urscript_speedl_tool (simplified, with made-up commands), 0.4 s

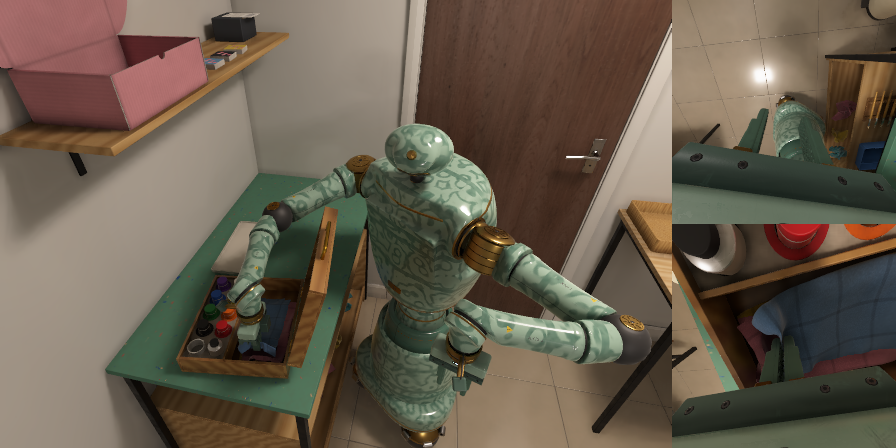R -242 920 669, -1 100 0, 10 1 100, 4. L 238 803 475, 0 100 0, -85 0 53, 41. Base. Camera 1750, -1 60 80, 100 2 0

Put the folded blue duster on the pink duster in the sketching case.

right: speedl(in_tool([0.001, -0.004, 0.006, 0.02, 0.01, 0.01]), a=5)
right: rq_move(255)
left: speedl(in_tool([0.000, 0.000, 0.000, 0.00, 0.00, 0.00]), a=5)
left: rq_move(159)
set_base([0.000, 0.000, 0.000])
